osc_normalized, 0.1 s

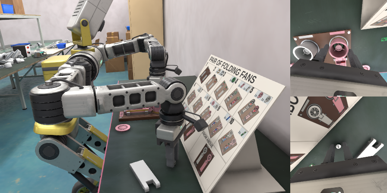R 333 -477 769, 0 0 -100, -53 -85 0, 26. L 351 -115 810, 0 0 -100, -37 -93 0, 62. Base. Camera 221 -1014 1155, 8 94 -33, 99 -10 -5

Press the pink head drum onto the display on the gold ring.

[0.000, 0.000, 0.000, 0.000, 0.000, 0.000, 0.94, 0.000, 0.000, 0.000, 0.000, 0.000, 0.000, -0.37, 0.000, 0.000, 0.000]
